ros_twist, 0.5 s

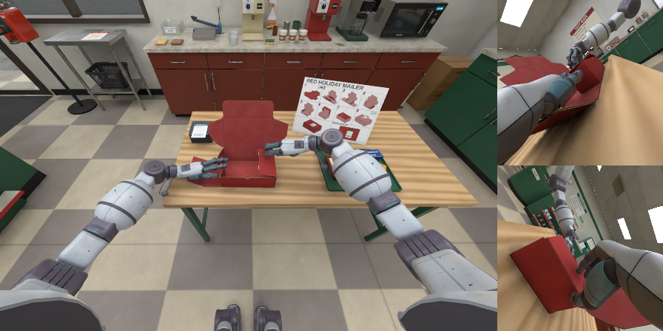R 690 -116 104, 43 54 -72, -27 84 47, 46, tips 21 25 153, 31 91 155, 6 91 155. L 638 196 -20, 25 -52 -82, -20 80 -57, 34, tips 73 -128 91, 38 -179 117, 5 -187 126. Base. Head 0 52. Camera 136 0 714, 62 0 -79, 0 -100 0

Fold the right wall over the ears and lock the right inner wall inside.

right_twist: {linear: {x: -0.012, y: 0.018, z: -0.020}, angular: {x: -0.49, y: -0.37, z: -0.35}}
right_gripper: {position: 0.046}
right_thumb: {thumb_x: 0.000, thumb_y: 0.000, thumb_z: 0.000}
right_index: {index_x: -0.003, index_y: -0.001, index_z: 0.000}
right_middle: {middle_x: 0.000, middle_y: 0.000, middle_z: 0.000}
left_twist: {linear: {x: 0.000, y: 0.000, z: 0.000}, angular: {x: 0.00, y: 0.00, z: 0.00}}
left_gripper: {position: 0.031}
left_thumb: {thumb_x: 0.000, thumb_y: 0.000, thumb_z: 0.000}
left_index: {index_x: -0.002, index_y: 0.004, index_z: 0.003}
left_middle: {middle_x: 0.002, middle_y: -0.002, middle_z: 0.003}
cmd_vel: {linear: {x: 0.000, y: 0.000}, angular: {z: 0.000}}
head: {pan: 0.00, tilt: 0.00}
